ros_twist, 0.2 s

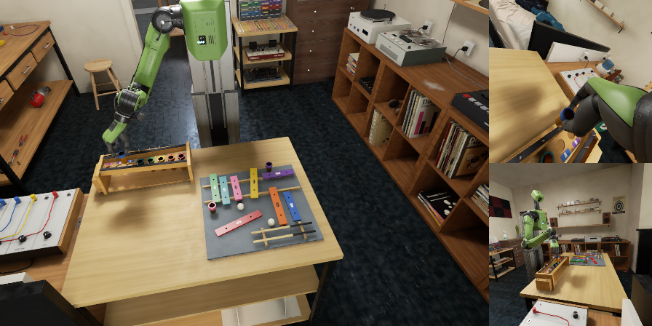R 489 -375 215, 1 0 -100, 60 -80 1, 14, tips 16 27 124, 16 66 125, 7 45 63, -10 43 55. Base. Camera 1440 81 981, -74 3 -68, 8 100 -3

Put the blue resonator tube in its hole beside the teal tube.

twist: {linear: {x: -0.154, y: -0.024, z: -0.041}, angular: {x: -0.03, y: 0.01, z: -0.32}}
gripper: {position: 0.000}
thumb: {thumb_x: 0.000, thumb_y: 0.000, thumb_z: 0.000}
index: {index_x: 0.000, index_y: 0.000, index_z: 0.000}
middle: {middle_x: 0.000, middle_y: 0.000, middle_z: 0.000}
ring: {ring_x: 0.000, ring_y: 0.000, ring_z: 0.000}
cmd_vel: {linear: {x: 0.000, y: 0.000}, angular: {z: 0.00}}
